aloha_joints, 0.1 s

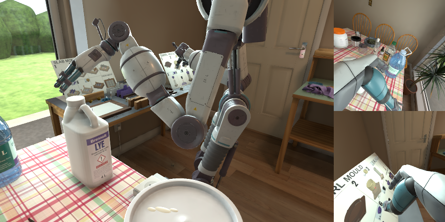R joints -12 13 36 125 -27 -88 110, 297 -713 936, 45 -47 -76, -65 -76 8, 26, tips 21 26 153, 22 90 155, 9 54 93. L joints 15 17 -9 135 -20 -105 110, 576 302 1080, 74 -13 -67, -1 -98 17, 119, tips 21 14 152, 30 -130 154, 6 -130 154. Torso joints 567. Base. Camera 43 1050 1304, 19 -90 -40, -98 -21 1
[0.264, 0.298, -0.152, 2.358, -0.353, -1.839, 1.927, 1.00, 0.021, 0.014, 0.152, 0.030, -0.130, 0.154, 0.006, -0.130, 0.154, -0.212, 0.224, 0.636, 2.173, -0.479, -1.529, 1.921, 0.22, 0.021, 0.026, 0.153, 0.022, 0.090, 0.155, 0.009, 0.054, 0.093, 0.567, 0.000, 0.000, 0.000]

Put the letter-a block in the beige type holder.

[0.258, 0.298, -0.153, 2.354, -0.352, -1.836, 1.929, 1.00, 0.021, 0.013, 0.152, 0.030, -0.130, 0.154, 0.006, -0.130, 0.154, -0.121, 0.218, 0.616, 2.135, -0.578, -1.683, 1.953, 0.21, 0.021, 0.026, 0.153, 0.022, 0.090, 0.155, 0.009, 0.054, 0.092, 0.568, 0.000, 0.000, 0.000]
